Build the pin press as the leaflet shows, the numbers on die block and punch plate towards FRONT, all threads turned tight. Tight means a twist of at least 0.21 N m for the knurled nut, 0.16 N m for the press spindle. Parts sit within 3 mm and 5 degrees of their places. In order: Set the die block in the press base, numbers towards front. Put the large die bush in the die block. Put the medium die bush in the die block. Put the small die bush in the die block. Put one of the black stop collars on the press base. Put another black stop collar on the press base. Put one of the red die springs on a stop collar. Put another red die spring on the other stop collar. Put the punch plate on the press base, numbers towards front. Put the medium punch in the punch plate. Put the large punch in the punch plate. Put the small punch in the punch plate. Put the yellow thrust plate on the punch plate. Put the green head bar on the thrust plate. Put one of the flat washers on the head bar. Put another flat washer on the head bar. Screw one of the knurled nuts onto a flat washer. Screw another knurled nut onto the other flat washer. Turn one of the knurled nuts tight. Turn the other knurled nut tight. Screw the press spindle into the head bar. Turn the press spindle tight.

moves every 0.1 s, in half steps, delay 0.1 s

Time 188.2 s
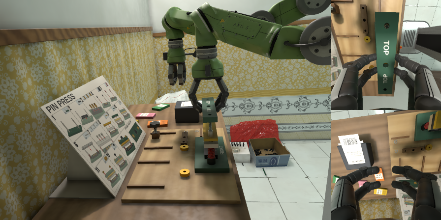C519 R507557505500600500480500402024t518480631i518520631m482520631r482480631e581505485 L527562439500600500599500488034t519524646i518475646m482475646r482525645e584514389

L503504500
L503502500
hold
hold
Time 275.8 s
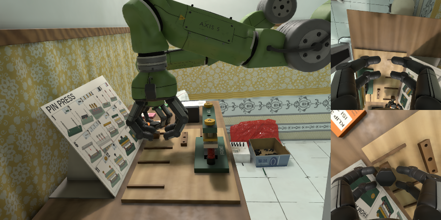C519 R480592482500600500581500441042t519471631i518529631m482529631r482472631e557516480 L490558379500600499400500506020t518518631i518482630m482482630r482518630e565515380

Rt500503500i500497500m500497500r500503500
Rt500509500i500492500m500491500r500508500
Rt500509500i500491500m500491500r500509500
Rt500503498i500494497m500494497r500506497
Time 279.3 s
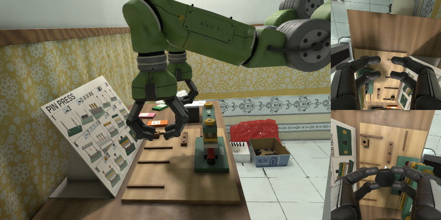C519 R507563458497599513600502508021t518479629i518517629m482516629r482482629e581518471 L490557379500600499400500506020t518518631i518482630m482482630r482518630e565514380

R573466435509446502500
R573472435509446502500
R566482440507450501500e538492504
R549498457504464501500e528494506
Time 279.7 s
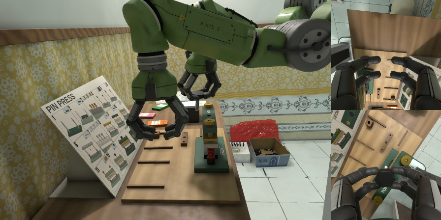C519 R522556444488598517588502547021t518479629i518517629m482516629r482482629e592518471 L490557379500600499400500506020t518518631i518482630m482482630r482518630e565514380

R530514475503478500500e518502506
R513516490
R504510498
hold
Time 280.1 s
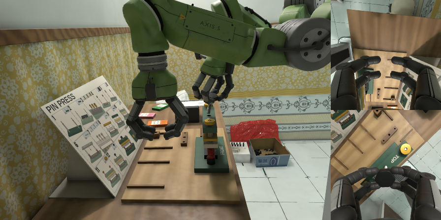C519 R528557438484597518578501563021t518479629i518517629m482516629r482482629e597518472 L490557379500600499400500506020t518518631i518482630m482482630r482518630e565514380

hold
hold
hold
R503502500
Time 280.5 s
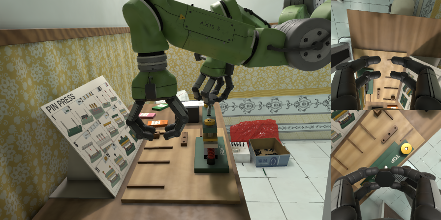C519 R528558438484597518578501563021t518479629i518517629m482516629r482482629e597518472 L490557379500600499400500506020t518518631i518482630m482482630r482518630e565514380

R503504500500500503500
R503504500
R503504500
R503502500
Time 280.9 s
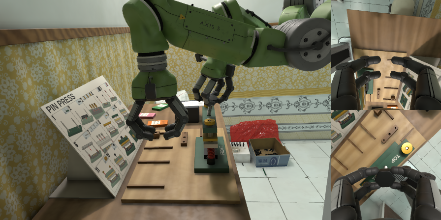C519 R529559437483597518578502563021t518479629i518517629m482516629r482482629e597519472 L490557379500600499400500506020t518518631i518482630m482482630r482518630e565514380

R504500498
R504500498498500499500
R502500501495500496500
R498500506489500491500t500503498i499491495m499493497r499511495
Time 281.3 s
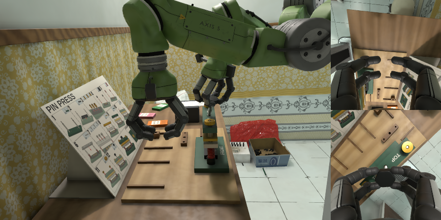C519 R529559437484597517578502563021t518480629i518517629m482516629r482482629e597519472 L490557379500600499400500506020t518518631i518482630m482482630r482518630e565514380

R495502509483498487500t500502499i499493496m499495498r499509496
R494502511481498485500m499495498
R494502511483500487500m499495498
R497500508489500491500i499492496m499494497r499510495
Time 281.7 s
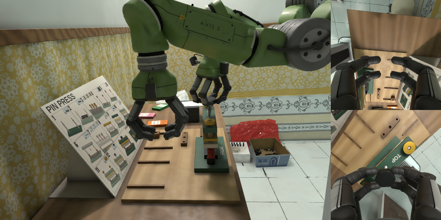C519 R528560438494600505578502563022t518479629i518517629m482516629r482482629e596518473 L490557379500600499400500506020t518518631i518482630m482482630r482518630e565514380

hold
Rt500503499m499494497r499510495
Rm499494497r499510495
Ri499491496m499494497r499510495
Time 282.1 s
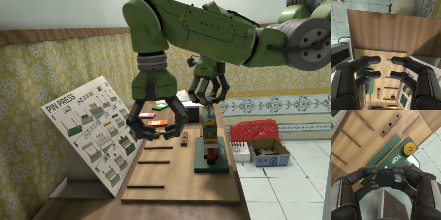C519 R527560439496600502578502563022t518479629i518517629m482516629r482482629e595517473 L490557379500600499400500506020t518518631i518482630m482482630r482518630e565514380

R503502500i499491496m499494497r499510495e502490501 Le500490500
R502512501e502496501 Le500488500
R502520501
R503520500
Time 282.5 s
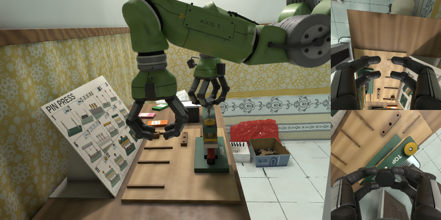C519 R527562439496600502578501563022t518479629i518517629m482516629r482482629e595517473 L490558379500600499400500506020t518518631i518482630m482482630r482518630e565513380

R503514500
hold
hold
Rt500505498i499490495m499492497r499512494
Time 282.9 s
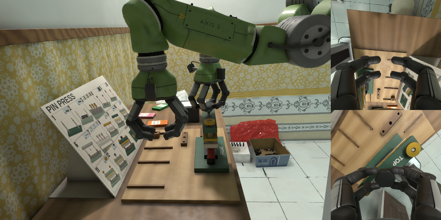C519 R527564439496600502578502563023t518479629i518517629m482516628r482482629e596518474 L490558379500600499400500506020t518518631i518482630m482482630r482518630e565513380

Rt500506497i499488493m499491496r499513493
R503500500500508500500t500507497i499486493m499489495r499515492
R503500500500550500500i499486493r499515493
R504500498500594500500i499486493m499489496r499514493
R503502500500614500500i499487493m499489496r499514493
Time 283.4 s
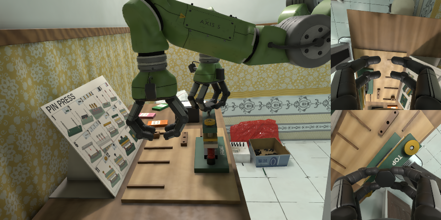C519 R527564439497600502587502550022t518479629i518517629m482515628r482482629e596517474 L490557379500600499400500506020t518518631i518482630m482482630r482518630e566513380

R503502500498618499500i499487493m499490496r499514493
R503500500498618499500
R503500500500618500500
R503502502499618502500
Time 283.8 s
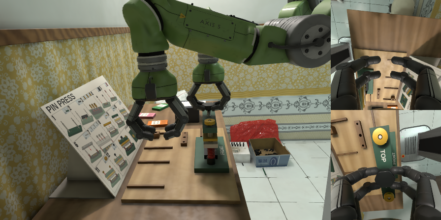C519 R527564439500600503594501466021t518479629i518517629m482515628r482482629e595513473 L490558379500600499400500506020t518518631i518482630m482482630r482518630e566513380

R503502502499618502500e499486502
R503500502500618500500
R506500502500618500500
R506502502499618502500
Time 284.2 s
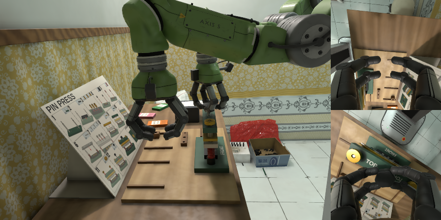C519 R527565438501600502533502405021t518479629i518517628m482515629r482482629e594509473 L490558379500600499400500506020t518518631i518482630m482482630r482518630e566513380

R506502502499618502500i499488493m499490495r499514493
R506500502499618502500i499488494m499490496r499514494e503490502
R506500502499618502500i499488494m499490496r499514494e503502502
R507502501499618502500i499488494m499490496r499513494
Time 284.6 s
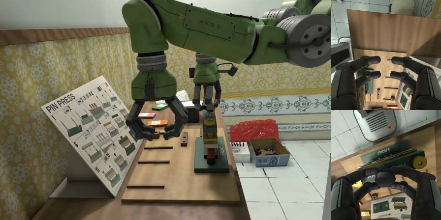C519 R527565439502600500447501415021t518480629i518517628m482516629r482482629e595505473 L490558379500600499400500506020t518518631i518482630m482482630r482518630e566513380

R507502501499618502500t501505498i499488494m499490495r499513493e503504502 Le497498500
R506502499500616500500
R507502498500616500500
R507500498500618500500i499488493m499490495r499513493
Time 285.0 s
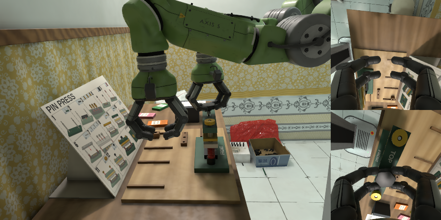C519 R527565439501600499401500488021t519480628i518517629m482516629r482482629e596505474 L490557379500600499400500506020t518518631i518482630m482482630r482518630e566512380

R507500498502618501500i499488493m499490495r499513493
R505500496502618501500i499487493m499490495r499513493
R504502498500618500500t500503499i499490495m499492496r499510495
R504500498500618500500t500501500i500496499m500497499r500504499
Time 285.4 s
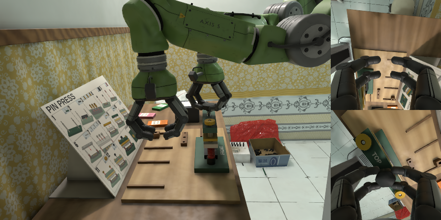C519 R527565439500600500428500570021t519481628i518518628m482516629r482483629e596500474 L490557379500600499400500506020t518518631i518482630m482482630r482518630e566512380

R502500497500610500500t500499500i500500501m500500501r500500501
R502502497500568500500t500499500i500501500m500501500r500499500
R501502498500524500500t500498500i500501500m500501500r500498500
Rt500497500i500502500m500502500r500497500
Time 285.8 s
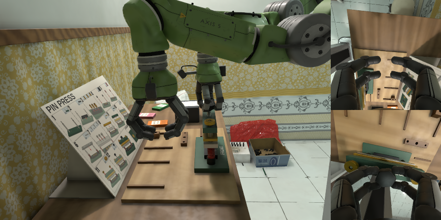C519 R527565439500600499493501600024t519480628i518519629m482518629r482482630e596499474 L490557379500600499400500506020t518518631i518482630m482482630r482518630e566512380

Rt500494501i500504500m500506500r500495500
R503500500i500505501m500507501r500494500
Rt499498501i500505501m500508501
R503498500502494501500t499500501m500504501r500498501e498508499
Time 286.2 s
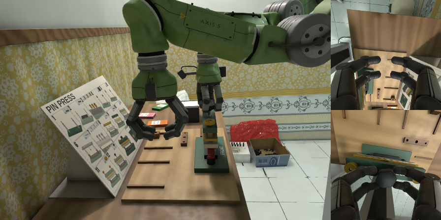C519 R527565439500600500495500600033t519474629i518523629m482523629r482477630e596500474 L490558379500600499400500506020t518518631i518482630m482482630r482518630e566512380

R502498501502456501500i500501501m500501501
R502498501500410500500r500500501
R502498501500388500500
R502500501500384500500
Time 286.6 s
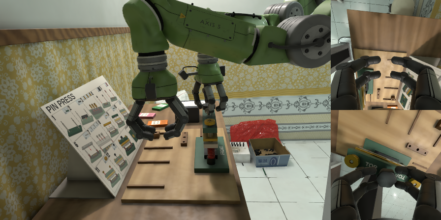C519 R527565439500600500462500592036t518474630i518526630m482526631r482475630e596502474 L490557379500600499400500506020t518518631i518482630m482482630r482518630e566513380

R503500500500382500500
R503500500500382500500
R500498500500382500500
R502498501500382500500
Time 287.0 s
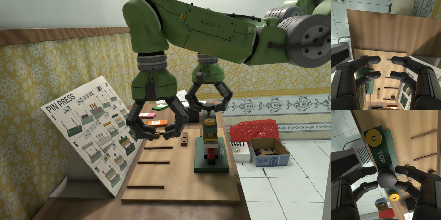C519 R527565438500600500404500529036t518474630i518526631m482526631r482475631e596505474 L490557379500600499400500506020t518518631i518482630m482482630r482518630e565513380

R502500501500382500500
R503500500500384500500
R502500501502384501500
R502500501502382501500
